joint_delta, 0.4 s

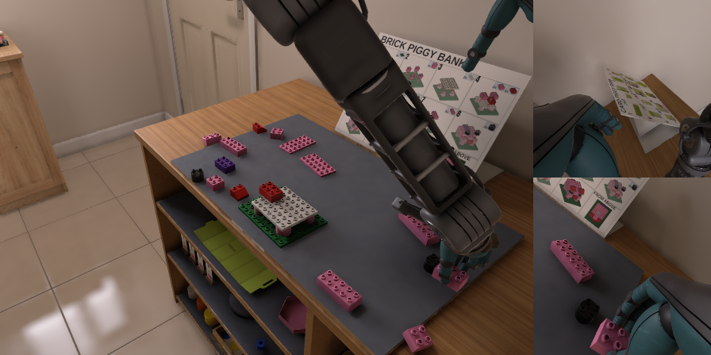R joints 67 12 -133 56 -14 27 76, 477 -44 67, 0 0 -100, -7 100 0, 25, tips 15 25 124, 24 66 125, 7 66 125, -10 40 61. L joints 66 21 -81 115 32 -98 85, 459 -29 406, 0 0 -100, -100 0 0, 96, tips 15 12 123, 21 -106 124, 4 -106 125, -13 -107 122. Torso joints 603. Base. Camera 680 -590 614, -66 49 -58, 60 80 -1

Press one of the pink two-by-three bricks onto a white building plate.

R576606446794481322520485t503531488i498483494m499483493r500501496 B500500500
